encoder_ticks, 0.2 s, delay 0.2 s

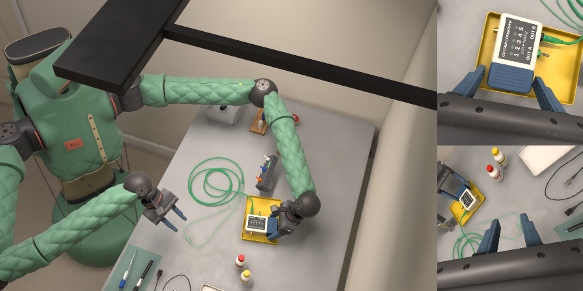R joints 96 28 -78 117 -108 78 80, 700 109 189, 48 37 -80, 27 -93 -27, 36. L joints 101 55 -104 79 124 -95 71, 825 428 29, -32 -36 -88, -74 68 0, 84. Torso joints 449. Camera 1411 -224 1630, -50 34 -79, 55 83 1
3142,2361,1164,3379,816,2937,2957,36,3195,2668,861,2944,3458,969,2851,84,449

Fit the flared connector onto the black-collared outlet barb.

3142,2362,1164,3379,816,2937,2957,36,3232,2660,871,2918,3473,919,2857,95,449
